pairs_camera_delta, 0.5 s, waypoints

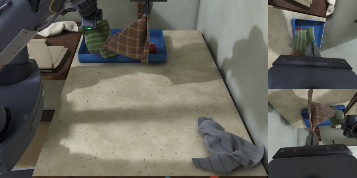R 44 -267 895, 1 20 98, -100 -1 1, 2. L -157 -250 1079, 1 16 99, 1 -99 16, 6. Base. Camera 611, 0 -81 -59

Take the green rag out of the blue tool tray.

R: position x=-3 y=+14 z=-16 rotation rx=-1.8 ry=-0.5 rz=+0.2 grip=+1 | L: position x=-6 y=+12 z=-14 rotation rx=+0.8 ry=-0.1 rz=+0.0 grip=-1
